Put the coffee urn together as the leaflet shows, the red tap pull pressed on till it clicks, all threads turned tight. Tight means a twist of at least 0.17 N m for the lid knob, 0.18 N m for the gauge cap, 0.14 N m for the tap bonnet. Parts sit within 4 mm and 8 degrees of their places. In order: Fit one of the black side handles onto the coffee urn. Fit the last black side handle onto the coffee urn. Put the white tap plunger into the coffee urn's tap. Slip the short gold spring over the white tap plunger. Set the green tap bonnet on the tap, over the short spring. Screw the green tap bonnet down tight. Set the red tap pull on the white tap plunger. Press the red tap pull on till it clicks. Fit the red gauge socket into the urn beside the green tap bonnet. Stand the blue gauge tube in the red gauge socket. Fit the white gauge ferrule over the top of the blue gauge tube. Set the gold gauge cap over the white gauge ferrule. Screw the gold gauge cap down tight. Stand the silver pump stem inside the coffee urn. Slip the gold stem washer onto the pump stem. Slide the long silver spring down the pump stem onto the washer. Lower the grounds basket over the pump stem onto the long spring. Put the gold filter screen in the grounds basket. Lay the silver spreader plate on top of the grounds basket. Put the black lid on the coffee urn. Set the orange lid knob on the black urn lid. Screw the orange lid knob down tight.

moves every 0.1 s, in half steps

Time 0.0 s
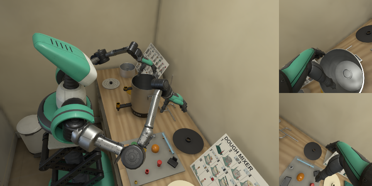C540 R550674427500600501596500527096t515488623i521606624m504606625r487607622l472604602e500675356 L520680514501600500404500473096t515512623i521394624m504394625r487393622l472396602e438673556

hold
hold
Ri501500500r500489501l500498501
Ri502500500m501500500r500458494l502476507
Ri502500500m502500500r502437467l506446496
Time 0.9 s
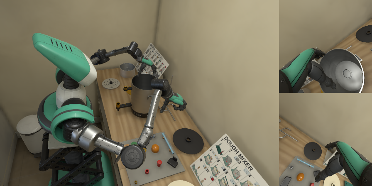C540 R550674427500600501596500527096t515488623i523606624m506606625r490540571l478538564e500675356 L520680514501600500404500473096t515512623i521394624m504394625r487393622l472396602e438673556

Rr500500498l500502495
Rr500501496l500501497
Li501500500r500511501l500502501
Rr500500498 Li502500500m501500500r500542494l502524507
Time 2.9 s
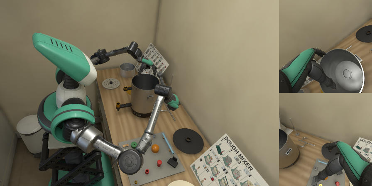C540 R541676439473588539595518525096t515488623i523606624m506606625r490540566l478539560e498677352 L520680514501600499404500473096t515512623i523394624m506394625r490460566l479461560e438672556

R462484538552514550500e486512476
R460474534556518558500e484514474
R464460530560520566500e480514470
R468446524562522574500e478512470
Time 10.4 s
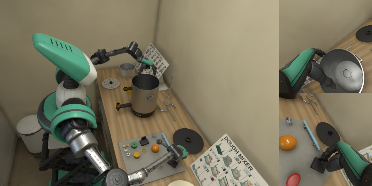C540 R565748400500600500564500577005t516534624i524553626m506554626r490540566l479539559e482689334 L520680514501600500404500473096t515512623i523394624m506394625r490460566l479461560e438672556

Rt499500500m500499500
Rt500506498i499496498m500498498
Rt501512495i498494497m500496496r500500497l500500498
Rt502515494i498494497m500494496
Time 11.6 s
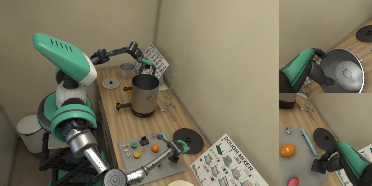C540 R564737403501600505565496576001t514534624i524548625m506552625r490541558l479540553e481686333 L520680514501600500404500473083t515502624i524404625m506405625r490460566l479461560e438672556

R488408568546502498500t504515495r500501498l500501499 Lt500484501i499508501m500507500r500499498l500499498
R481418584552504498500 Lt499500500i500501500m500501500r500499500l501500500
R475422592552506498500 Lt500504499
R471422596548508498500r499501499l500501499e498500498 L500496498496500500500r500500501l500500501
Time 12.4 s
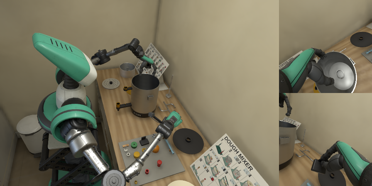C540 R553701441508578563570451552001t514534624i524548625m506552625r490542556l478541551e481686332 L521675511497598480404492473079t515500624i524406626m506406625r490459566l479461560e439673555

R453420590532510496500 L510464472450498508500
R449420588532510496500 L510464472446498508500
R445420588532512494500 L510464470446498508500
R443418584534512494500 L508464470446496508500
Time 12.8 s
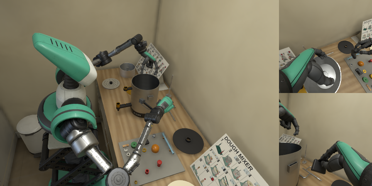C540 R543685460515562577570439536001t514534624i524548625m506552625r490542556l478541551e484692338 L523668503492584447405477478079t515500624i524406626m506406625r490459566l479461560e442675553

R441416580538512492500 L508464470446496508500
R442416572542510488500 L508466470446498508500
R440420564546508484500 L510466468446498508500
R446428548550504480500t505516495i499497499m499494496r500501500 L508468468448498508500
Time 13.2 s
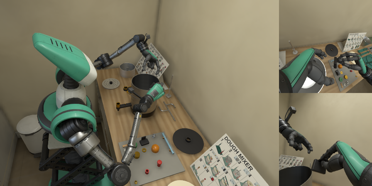C540 R532667474524536590566426512001t515534624i524549625m506552625r490542556l478541551e484712356 L524660496489558419407464487079t515500624i524406626m506406625r490459566l479461560e444679551

R454444530554500478500 L508472470450496508500
R468460508554496478500 L506476472458498506500
R478474490552492478500 L504480478466498504500e500518496
R490484478550490478500 L502486486478500502500
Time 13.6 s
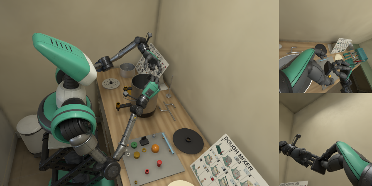C540 R526658474523498597554417485001t516535624i524550626m505551625r490543556l478541551e470730372 L526654491489534406409458496079t515500624i524406626m506406625r490459566l479461560e445684549

R496492470548488478500
R498498470542488482500
R500500474534490486500
R500498482522494492500
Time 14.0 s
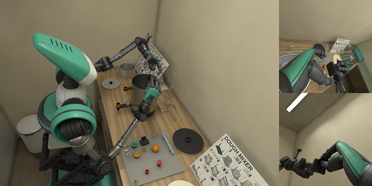C540 R525657469514470594547418467001t516535624i524550626m505551625r490543556l478541551e459736381 L526654490488531406409458497079t515500624i524406626m506406625r490459566l479461560e445685549

R500498492
hold
hold
Rt503515495i498495497m500495497 L500518482490500504500t500494500i500504500m500505500
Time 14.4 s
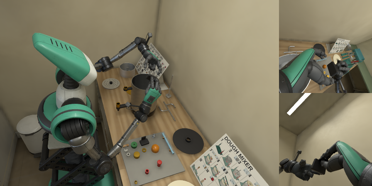C540 R525656468513468594546418465001t516535624i524550626m505551625r490543556l478541551e458737382 L526654490488532406409458497079t515500624i524406626m506406625r490459566l479461560e445685549

L498534462482502506500
L494538440484502506500t500494500i500504500m500505500
L492522436t500495500i500504500m500505500
L492512452t500495500i500504500m500505500
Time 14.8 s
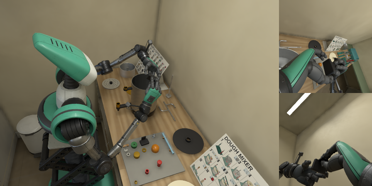C540 R525657468513468594546418465001t515535624i524550625m506552625r490543556l478541551e458737382 L525660480486522403411455502066t515493624i524411626m506413625r490459566l479461560e444691547

L496504478t500495500i500504500m500505500
Lt500495500i500504500m501505500
Lt500496500i500504500m501505500
Lt500496500i500505500m500505500
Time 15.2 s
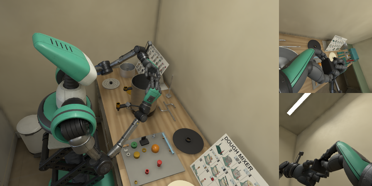C540 R525656468513468594546418465001t515535624i524550625m506552625r490543556l478541551e458737382 L524660478487523403411455502055t515488624i524417626m507419625r490459566l479461560e444692547

Lt500501500i500505500m499500500
Li500505500m500499500
Lt500497500i500501500m500502500
Lt500488499i499504499m500507498r500500498l500500498
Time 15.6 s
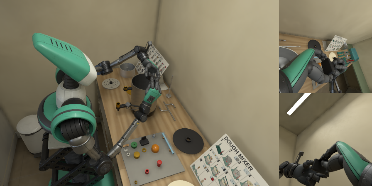C540 R525656468513468594546418465001t515535624i524550625m506552625r490543556l478541551e458737382 L524660478487523404411455502053t515488624i524420626m506419626r490459566l479461560e444691547

Lt501481498i499508499m500510498r500500497
Lt501479497i499510499m500510498l501500497
Lt501479497i499511499m500511498r500500497
Lr500500497l501499498
Rt502508498i499498499m500498499 Ll501500498
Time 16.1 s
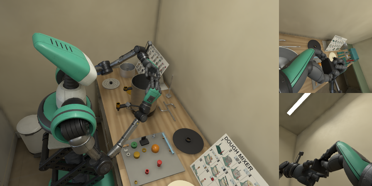C540 R525656468513468594546418465001t515535624i524550625m506552625r490543556l478541551e458737382 L524660478487523404411455502051t515486624i523421625m506420625r491460562l479460556e444691547

R500502500t499500500i500501500m500499500 Lr500500497l500500498
Rt500499500m500501500
R500500500t500499500i500502501m500502500 Lr499500497l500500498
Rt501499500i500503501m500503500
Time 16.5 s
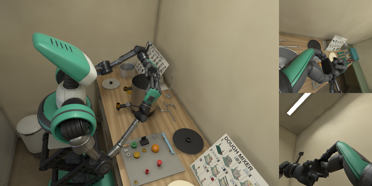C540 R525657468513468594546418465004t515532624i523550625m506552625r490543556l478541551e458737382 L524660478487523404411455502051t515486624i523421625m506420625r491460559l479460554e444691547

Rt500498500i500504501m500503500 Lr500499498l500499498
R498500490t500492499i501516500m500510500r500499504l500499501
R496506474t500489500i500520501m500514501l501498505
R492514452t500493500i500515499r500498506l500499504 L496498510506500498500r499499499l500499499
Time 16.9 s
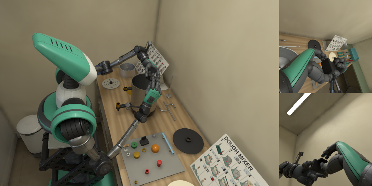C540 R525657466514468594546418465023t515525624i524563627m506563625r490542559l478540553e458737380 L524660478487523404411455502051t515487624i523421625m506420625r490459557l479459552e444691547

R490522434t500498500i500506499r500500504l500499503 L490498530514500498500
R493524422t500502500m501502500r500501503l500500502 L482498556526500496500
R499520418r500500502 L475500582536500496500i500510499r500498499
R508508430r500500502l501500502 L469500602544502494500
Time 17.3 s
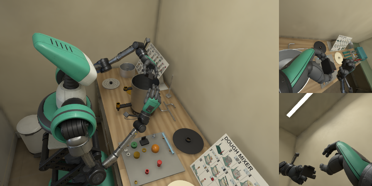C540 R524662451514468594546418466030t515524624i523569626m506569626r490542563l478540557e452737367 L521661488487538408410458495051t515487624i524421625m506420625r490458556l478458551e442687551

R520494448 L467500614550502494500
R522488470r500499501l500500502 L465502618554500492500
R514492488r500499501l500500502 L465504620554500492500
R504496498502500500500 L463508618554500492500
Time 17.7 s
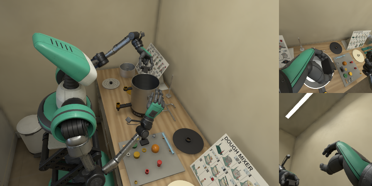C540 R527661444513468594546418466030t515524624i524569626m507569626r490541565l478539559e453735362 L516662509490564424408465483051t515487624i524421625m507420625r490457556l478458551e434679557

Rr500499501 L463512614556500494500e454468524
L467518608556500494500e450474522
L471526598556502494500
L477540578556502492500
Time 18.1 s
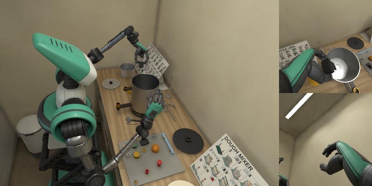C540 R527660444513467594546418465030t515524624i524569626m507569626r490540566l478539560e453735362 L509667535494590458406480471051t515487624i524421625m507420625r490457556l478458551e425674561

L486556552556500492500t503479497m499511498
L494572526552500492500
L502586502546500494500
L504588492532500496500
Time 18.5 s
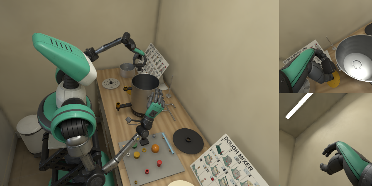C540 R527660444513467594546418465030t515524624i524569626m507569626r490540566l478539560e453735362 L508681543499600492406497467051t516487625i524421625m506421625r490457556l478458551e415675563

L502574492516500498500
L500548496506500498500
L500522500
hold
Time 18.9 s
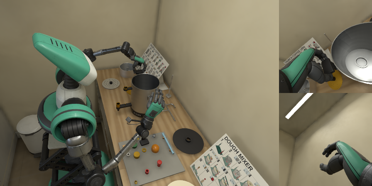C540 R527660444513467594546418465030t515524624i524569626m507569626r490540566l478539560e453735362 L508692543501600500405501467051t516487625i524421625m506421625r490457556l478458551e411677564

hold
L500498498t500479497m500510498
hold
hold
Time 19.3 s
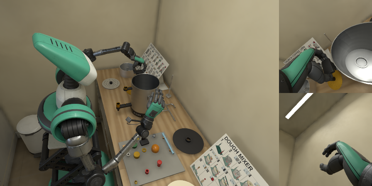C540 R527660444513467594546419465030t515524624i524569626m507569626r490540566l478539560e453735362 L508692543501600500406501467051t516487625i524421625m506421625r490457556l478458551e411677564

hold
hold
L500498500
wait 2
L504502498492502496500
L508506496488502494500
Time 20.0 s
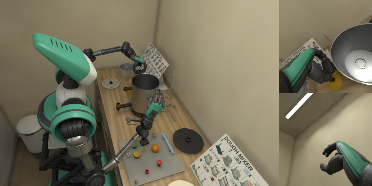C540 R527660444513467594546419465030t515524624i524569626m507569626r490540566l478539560e453735362 L509692542502600498405501468051t515487625i524421625m506421625r490457556l478458551e411677564

L506514498490500496500
L502518500496500498500
L500514500
hold
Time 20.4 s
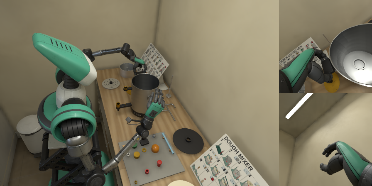C540 R527660444513467594546419465030t515524624i524569626m507569626r490540566l478539560e453735362 L509695542503600494405501468051t515487625i524421625m506421625r490457556l478458551e409678564

L500500498
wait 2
L500510500
L500522500
L498526500
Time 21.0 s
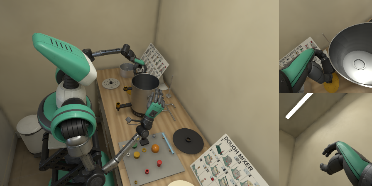C540 R527660444513467594546419465030t515524624i524569626m507569626r490540566l478539560e453735362 L510698542503600494405501468051t515487625i524421625m506421625r490457556l478458551e408678564

L498518500
L500510500
hold
L500500500
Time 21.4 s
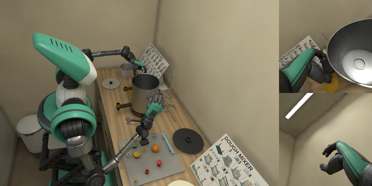C540 R527660444513467594546419465030t515524624i524569626m507569626r490540566l478539560e453735362 L509700542503600494405501468051t515487625i524421625m506421625r490457556l478458551e407678564

hold
hold
R498510498492496496500t500499500i500501500m500502500 L500500500t500489499i499505499m500505499
R498522496482492492500 L500502500t500499500i500501500m500501500
R498536492472490488500 Lt500501500i500499500m500499500
